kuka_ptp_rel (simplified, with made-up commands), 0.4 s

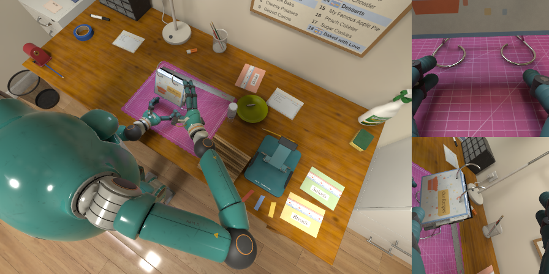R joints 24 82 -37 133 3 1 97, 404 -136 273, 55 82 -17, 51 -16 84, 126, tips 0 -75 145, 12 74 146, -12 74 146. L joints 13 9 -55 104 -51 -68 154, 423 15 37, 92 3 -40, -1 -100 -8, 100, tips 0 59 145, 12 -57 146, -12 -58 146. Torso joints 485. Base. Camera 122 -444 948, 28 20 -94, 55 -84 -1

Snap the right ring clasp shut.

R: PTP_REL {A1 -1.54, A2 -2.94, A3 3.14, A4 2.67, A5 14.88, A6 -14.50, A7 14.94}
L: PTP_REL {A1 -4.72, A2 8.84, A3 3.57, A4 14.87, A5 8.72, A6 11.29, A7 -2.19}
